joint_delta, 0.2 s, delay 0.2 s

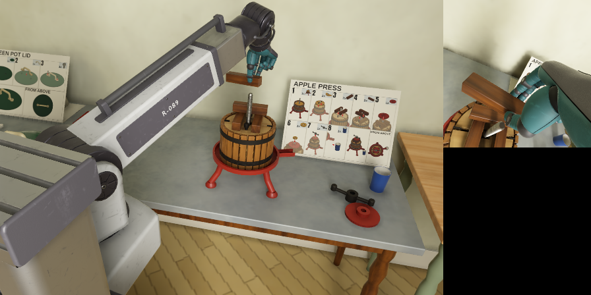R joints 21 109 77 16 -75 -12, 655 -157 386, 2 14 -99, 100 -10 0, 22, tips 15 27 122, 23 65 123, 7 65 122, -8 29 64, -17 31 57. Torso joints 635. Base. Camera -342 -429 771, 79 29 -53, 36 -93 3

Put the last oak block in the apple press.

R578477480602449311485t503527488i498484496m499486494r500500499l501500501 B500500500
